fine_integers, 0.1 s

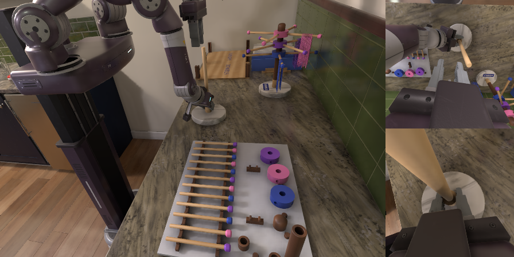R 439 74 53, 24 67 -70, 94 -33 1, 27. L 426 26 329, 0 0 -100, 23 97 0, 26. Base. Camera 537 -739 508, -18 80 -57, 98 14 -11
43921,7365,5273,-20847,-14764,-8729,2719,42594,2592,32887,-3603,-31171,-72,2600,0,0,0

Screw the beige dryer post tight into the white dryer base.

43765,7478,5385,-22828,-12496,-9446,1370,42539,2604,32899,-3599,-31185,-66,2600,13,1,-1
